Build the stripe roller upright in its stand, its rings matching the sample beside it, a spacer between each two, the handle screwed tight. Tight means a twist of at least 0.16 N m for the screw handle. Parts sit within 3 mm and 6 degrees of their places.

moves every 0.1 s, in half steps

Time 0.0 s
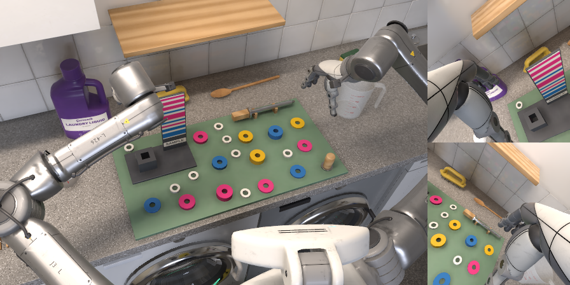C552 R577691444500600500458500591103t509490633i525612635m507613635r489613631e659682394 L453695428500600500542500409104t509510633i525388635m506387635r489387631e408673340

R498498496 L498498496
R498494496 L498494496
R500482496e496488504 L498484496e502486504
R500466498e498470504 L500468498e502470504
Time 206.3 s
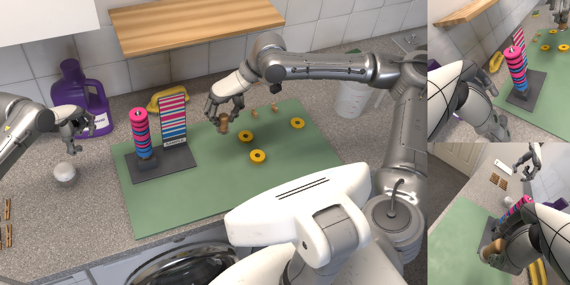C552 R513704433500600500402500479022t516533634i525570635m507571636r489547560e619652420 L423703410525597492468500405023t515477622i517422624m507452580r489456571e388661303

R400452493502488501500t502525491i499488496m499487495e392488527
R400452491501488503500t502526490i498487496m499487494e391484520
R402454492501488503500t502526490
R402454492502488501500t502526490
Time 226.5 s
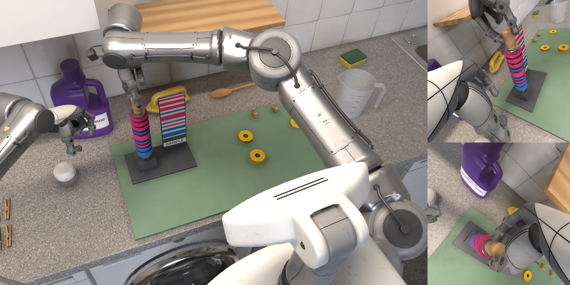C552 R453689435520589458475546585026t515529634i526570635m507573635r489546560e535629403 L422703410525597492468500405023t515477622i517422624m507452580r489456571e388661303

Rt500521494
R505500498498504499500t500520494
Rt499519494i498492497
Rt499519495i498492498
Rt499514496i499494498m500492497
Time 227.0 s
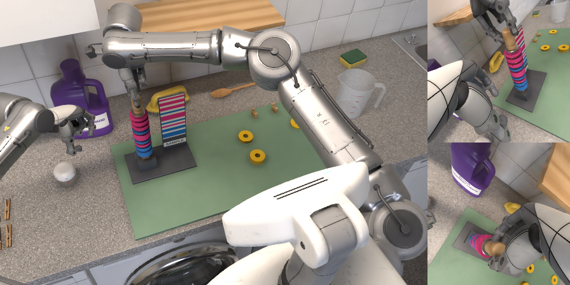C552 R453689435518589457479546586026t515529634i526570635m507572635r489546560e535629403 L422703410525597492468500405023t515477622i517422624m507452580r489456571e388661303

Rt500505499i500498500m500497499
R504500495498492499500t500499500i500500501m500501500
R501500494498454499500i500501500
R497500492500412500500m500502500
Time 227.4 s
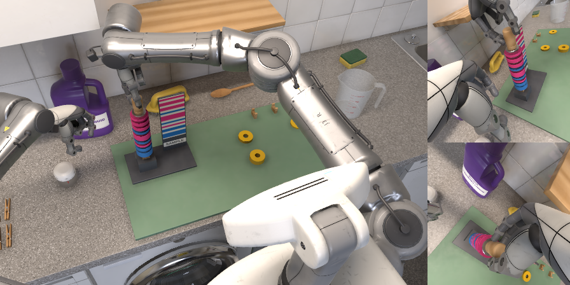C552 R453690435524588460468546583029t515527634i526572635m507573635r489546560e535630403 L422703409525597492468500405023t515477622i517422624m507452580r489456571e388661303

R497498492500390500500t500500499i500501500e493526506
R498498490499384502500t500499500i500502500m500502500
R501498487499384502500
R503498488500386500500t500499500e493526506
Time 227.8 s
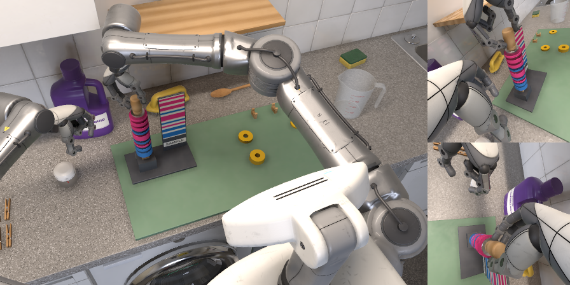C552 R453690434546588496414546523032t515526634i526574635m507576635r489546560e536634406 L422703410525597492468500405023t515477622i517422624m507452580r489456571e388661303

R507498490498386499500m500499500e489522499
R508498488498386499500e488524501
R508498488500386500500i500501500r500499502e490526502
R511498490500384500500e490524502
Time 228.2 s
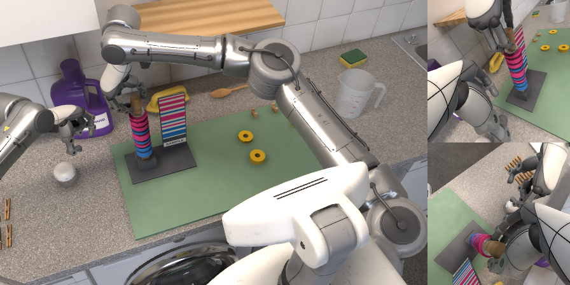C552 R453689434534588533426547452032t515526634i526574635m507575635r489546561e536638407 L422704410525597492468500405023t515477622i517422624m507452580r489456571e388661303

R512498493498384499500r500499502e490524498
R514498493498386499500m500501500r500499505e487522499
R513498495498386499500i499501500r500499506e488522497
R514500498500384500500r500499506e487518499
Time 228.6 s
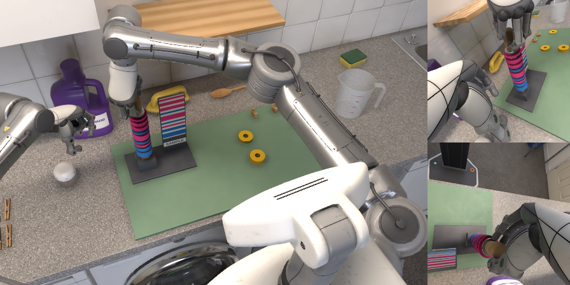C552 R453689434498588547487546412033t515526634i526575635m507576635r489544567e537641409 L422703410525597492468500405023t515477622i517422624m507452580r489456571e388661303

R515500501501384498500r500499504e486514496
R514498502501386498500e485512495
R513498501499386497500e488512492
R512500503501394498500m500499500r500500501e485510495
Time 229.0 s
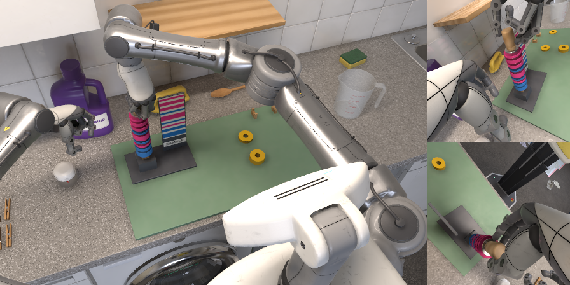C552 R454690434464588530557546432033t515526634i525576635m507576635r489543570e537643410 L422703410525597492468500405023t515477622i517422624m507452580r489456571e388661303

R508498502501432498500t501504500i500496500m500496500
R505498498r500500501
Rt500499500m500496500
R504498497500510500500t500505499m500498499
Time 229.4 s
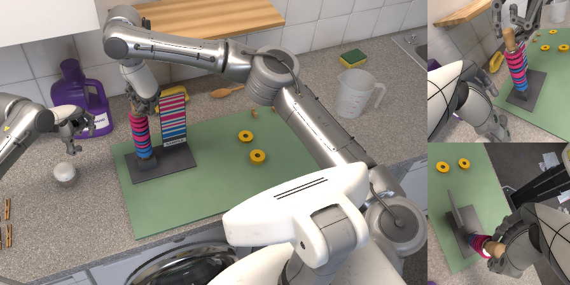C552 R454690434459589522569546445030t515526634i525572635m507572635r489543571e536644409 L422703410525597492468500405023t515477622i517422624m507452580r489456571e388661303

R503498495500548500500t502520495i499492498m500492497r500501497
R499498493502590501500t504534488i498486495m499487494r500500497
R495500491502612501500t504535486i498484494m499484493r500500497e490494493
R494500493500616500500t503534487i498483495m499482493r500500497e492488489
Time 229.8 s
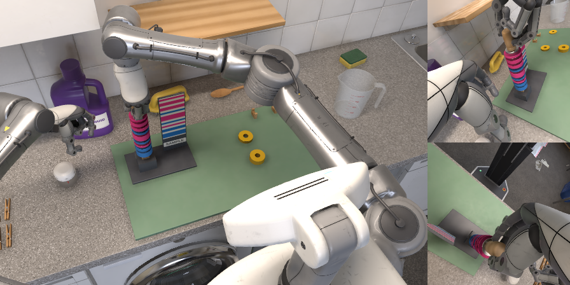C552 R454690434482589543522546414025t515530633i525570634m506573634r489544568e536643409 L423703410525597492468500405023t515477622i517422624m507452580r489456571e388661303

R495498497500614500500t503533488i498485496r500500497
R494498499501614503500t503531488i498486496m500483494r500500497
R495500502503614504500t502527490i498488496m501485494r500501497
R496500505504614502500t501523493i498490497m501488496r500501497e496488494
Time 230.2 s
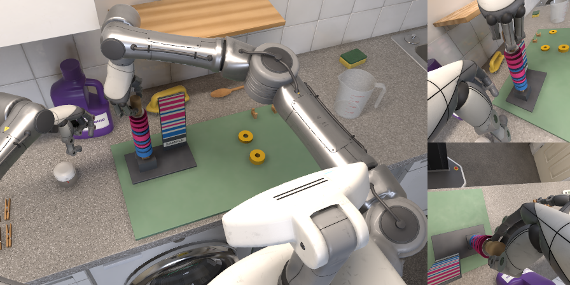C552 R453689434520589542450546426025t515530634i526570635m506573635r489544564e536641408 L422704410525597492468500405023t515477622i517422624m507452580r489456571e388661303

R497500505502614501500t501520494i498492498m500489496r500501497
R499500506502614501500t501518495i499493498m500490497
R500500509503614499500t501517495m500491497r500501498e494486489
R502500510503614499500t500516495i499494498e491480487
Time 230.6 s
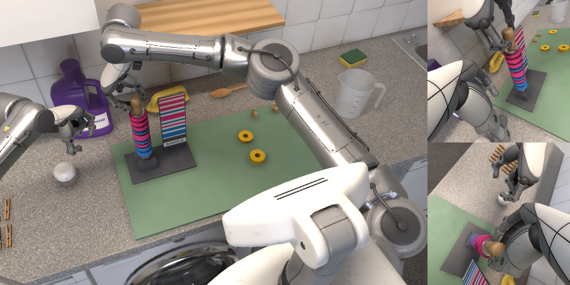C552 R453690434545589513412546488026t515529634i526570635m506572635r489545561e536637407 L422703410525597492468500405023t515477622i517422624m507452580r489456571e388661303

R505500509503614499500t501517495r500502499e493482488
R507500508503614499500t501519494i498493498m500490496e493486488
R510500507503614499500t501523493i498491498m500488496e491486487
R513498506501614498500t502525492i498490497e487488485
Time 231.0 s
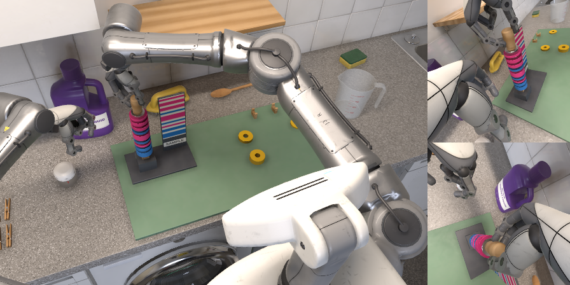C552 R453690435542589480427546550026t515529634i526570635m506572635r489547560e536633405 L422704410525597492468500405023t515477622i517422624m507452580r489456571e388661303

R514498507501616498500t502526491i498489497m500487495e485488484
R514500504501608498500t501525492e484492486
R511500501501568498500t501525492i498490497e484500488
R506500496498524499500t501524492
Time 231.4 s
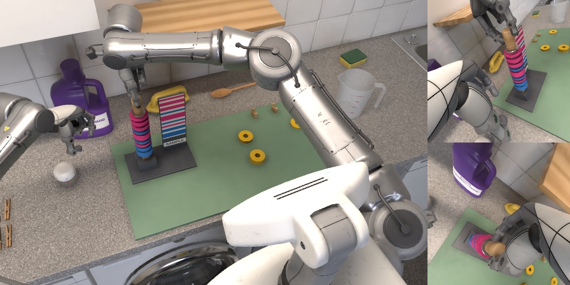C552 R453690435518589458479545587025t515529634i525570635m506572635r489547560e536629403 L423704410525597492468500405023t515477622i517422624m507452580r489456571e388661303

Rt501523493m500488496
Rt501523493i499491498
Rt501517495i499493498m500491497
Rt500506499i499498500m500497499
R506500496498492499500t500499500i499500500m500501500
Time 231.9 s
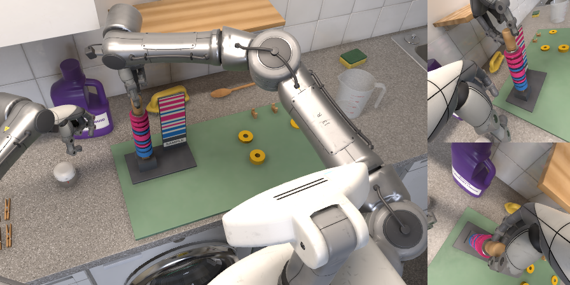C552 R453690435518589458479546587026t515529634i526571635m506572635r489547560e535629403 L422703410525597492468500405023t515477622i517422624m507452580r489456571e388661303

R503500495498454499500i500501500
R499500493498412499500
R497498492500390500500t500500499i500501500m500501500e490526507
R498498490500384500500t500499500m500502500
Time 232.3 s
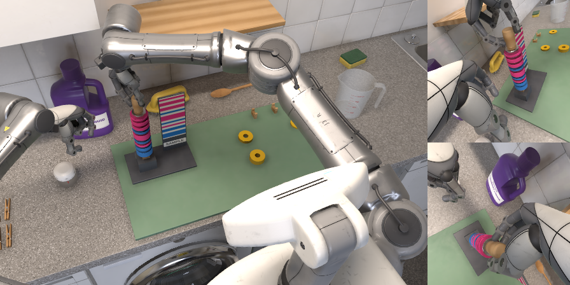C552 R453690435538588473438546563030t515527634i526572635m506574635r489547560e535632405 L422704410525597492468500405023t515477622i517422624m507452580r489456571e388661303

R501498487499384502500t500499500i500501500
R503498488497386501500m500501500e493526506
R505498489498386499500m500499500e489522499
R506498487500386500500e490524502
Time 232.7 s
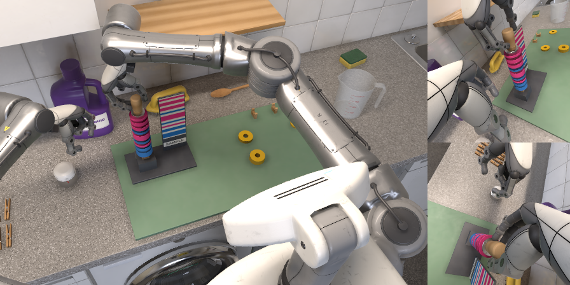C552 R453690434545588515413547486032t515526634i526574635m506575635r489547560e536636406 L423703410525597492468500405023t515477622i517422624m507452580r489456571e388661303

R510498489500386500500e492526503
R512498493500386500500e490524502
R512498493498386499500i500501500r500498504e487524499
R514498493498384499500e487522499
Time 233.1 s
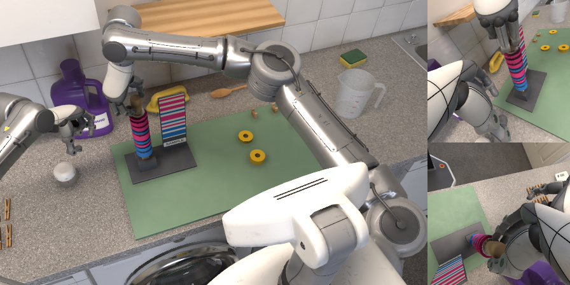C552 R453690434522588541445546431032t515526634i526574635m506575635r489547561e537640408 L423703410525597492468500405023t515477622i517422624m507452580r489456571e388661303

R513498495498384499500m500501500r500498504e486518496
R514500498501386498500r500499503e488518497
R514500498501386498500e486516496
R515498501499386497500r500500502e487514494
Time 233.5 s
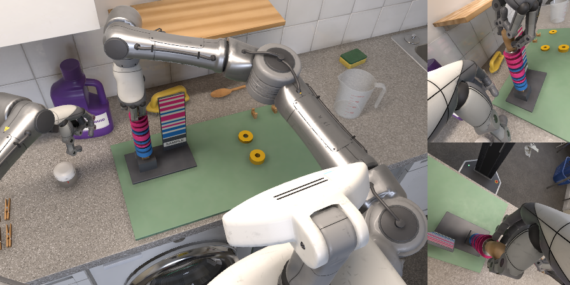C552 R454690434479588542525547415033t515526634i526574635m506576635r489544566e537643409 L422704410525597492468500405023t515477622i517422624m507452580r489456571e388661303

R512498503499386497500r500500501e486512491
R511498505501394498500m500499500r500499505e487510494
R508498502501432498500t501504500i500496500m500496500
hold
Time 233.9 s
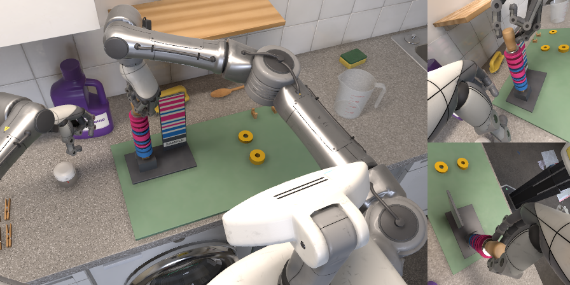C552 R454690434459588522570546445029t515527634i526573635m506573635r489543571e537644410 L422703410525597492468500405023t515477622i517422624m507452580r489456571e388661303

Rm500496500
R504498497500510500500t501512497i499496499m500496498r500500499
R503500495500548500500t502525492i498490497m500490496r500500497
R499500493502590501500t503533487i498485495m500485493
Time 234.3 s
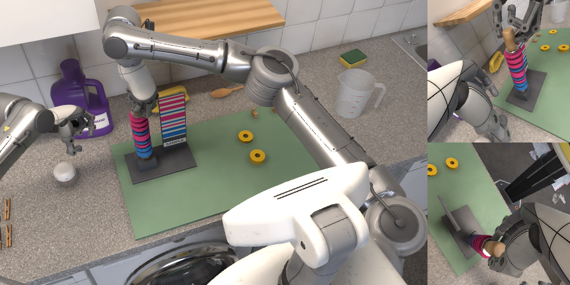C552 R454690434466589531555546430026t515530633i526571635m506572635r489543569e536644409 L422703410525597492468500405023t515477622i517422624m507452580r489456571e388661303

R497498492502610501500t503531488m500485494r500500497e494492493
R494498493500614500500t503531489m500484494r500500497
R495498497501614503500t503530489r500500497
R494500499501614503500t502528490i497487496m499485494r500501497e495492496
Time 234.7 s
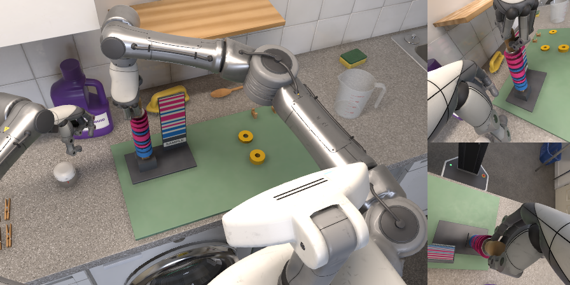C552 R453690434501589546485546412025t515530633i526571635m507573635r489544566e535643408 L422703409525597492468500405023t515477622i517422624m507452580r489456571e388661303

R496500503502616501500t502525492i498489497m499487496r500501497
R496500505502616501500t502523493i498490497r500501497
R496500505504614502500t501521493m500488496r500501497e496488494
R498500508504614500500t501520494i498491498m500489496
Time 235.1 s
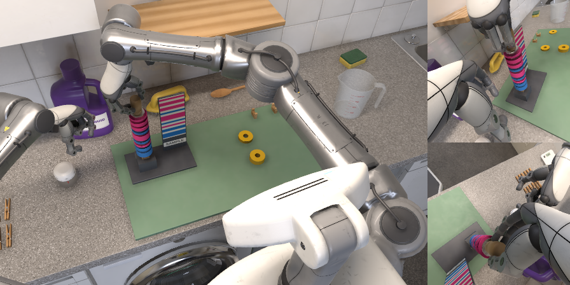C552 R453690434536589530425546453026t515530634i526571635m506573635r489545562e536639407 L422704410525597492468500405023t515477622i517422624m507452580r489456571e388661303

R500500509503614499500t501520494i498492498r500501498
R503500508502614501500t501520494m500490497r500501499e495484491
R505498509503614499500t501520494i499492498r500501499
R509498509503614499500t501521494i499491498
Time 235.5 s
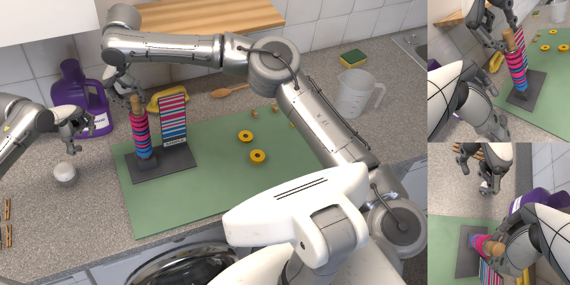C552 R453690435546588493415546525026t515529634i526571635m506573635r489546560e536635406 L422703410525597492468500405023t515477622i517422624m507452580r489456571e388661303

R509500509503614499500t501521494m500489497e489484486
R512500508501614498500t501521493m500489496e486482482
R514500504501614498500t501521494e483486483
R514500502501608498500t501520494e484492486
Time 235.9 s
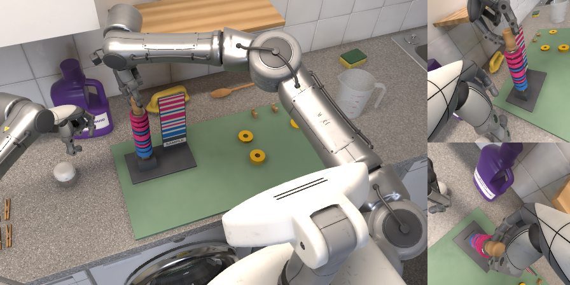C552 R453690435526589462462546580026t515529634i526571635m506572635r489546560e536630404 L422704410525597492468500405023t515477622i517422624m507452580r489456571e388661303

R511498501501568498500t501520494i499492498m500490497
Rt501520494
Rt501520495
R504500497498500499500t500519495
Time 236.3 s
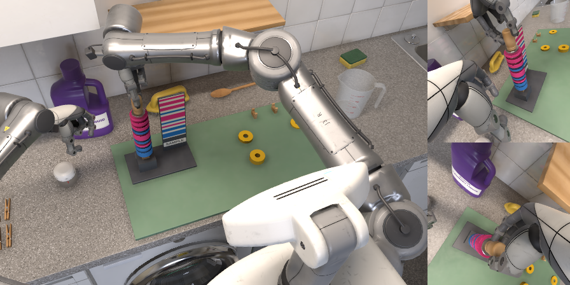C552 R453690435518589458479545587026t515530634i526571635m506573635r489546560e535629403 L422704410525597492468500405023t515477622i517422624m507452580r489456571e388661303

Rt500519495
Rt500518495m500491497
Rt500511497i499496499m500494498
Rt500502500i500499500m500499500
R504500495498484499500t500499500i500501500m500501500
R501500494498440499500
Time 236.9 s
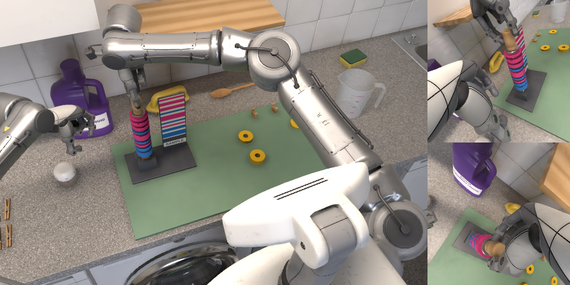C552 R453690435520589458475546585028t515528634i526572635m506573635r489546560e535629403 L422703410525597492468500405023t515477622i517422624m507452580r489456571e388661303

R497500492498402499500i500501500m500502500e493528506
R497498492500388500500t500499500i500501500
R501498489499386502500t500498500i500502500m500502500e494524508
R503498488499384502500e497524507
